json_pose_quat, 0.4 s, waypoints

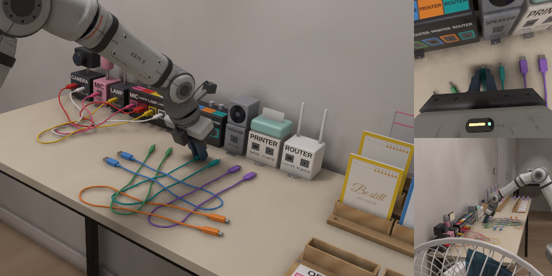R 601 -306 15, 43 -19 -88, -41 -91 0, 11. Camera -368 -555 508, 89 21 -41, 27 -96 8
{"arm": {"position": [0.601, -0.306, 0.015], "rotation": [0.051, 0.949, -0.201, 0.239], "gripper": 0.011}}

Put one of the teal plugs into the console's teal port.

{"arm": {"position": [0.601, -0.306, 0.020], "rotation": [0.051, 0.949, -0.202, 0.238], "gripper": 0.000}}
